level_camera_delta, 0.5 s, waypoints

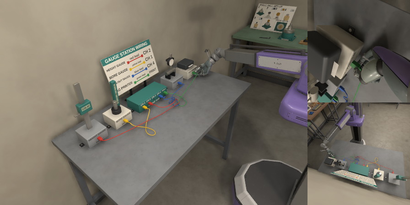R 279 822 1518, -86 11 -50, -3 96 28, 5, tips 19 46 118, 19 72 122, 3 61 124, -8 25 75, -19 28 73. Base. Camera 1720, -4 58 81, 100 6 0

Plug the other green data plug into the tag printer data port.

R501499499499500500535t495487506i499516500m501524500r500500502l503501499 B500500500
